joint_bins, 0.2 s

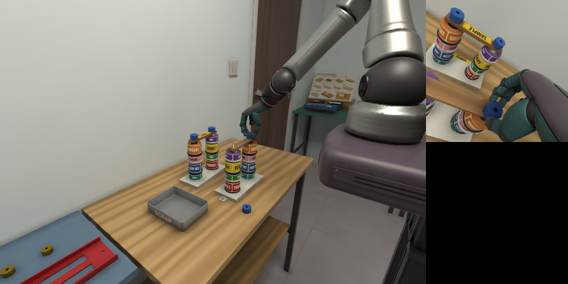R joints 70 42 52 127 54 -19 -86, 460 -132 1011, -1 0 -100, 99 -13 -1, 21, tips 15 28 124, 24 65 125, 4 65 125, -10 41 57, -21 41 52. Torso joints 815. Base. Camera 61 599 1283, 59 -73 -35, -78 -63 0

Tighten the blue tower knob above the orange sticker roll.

101 133 133 126 167 61 185 18 128 128 128 128 128 128 128 128 128 127 128 127 128 128 128 128 128 128 128
